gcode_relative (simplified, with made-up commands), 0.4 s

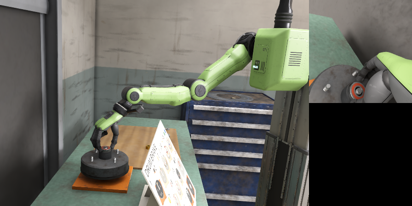R 729 -55 956, 1 -1 -100, 97 24 1, 34, tips 15 22 125, 24 71 125, 6 72 125, -10 43 55. Base. Camera 884 1001 1380, -30 -93 -22, -95 29 6

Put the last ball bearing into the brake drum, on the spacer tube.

G91 G1 X0.0 Y0.0 Z0.0 A0.0 B0.0 C0.0 S41.7
M100 (thumb) -0.2 -5.3 0.3
M100 (index) 0.2 5.1 0.2
M100 (middle) -0.2 5.1 0.4
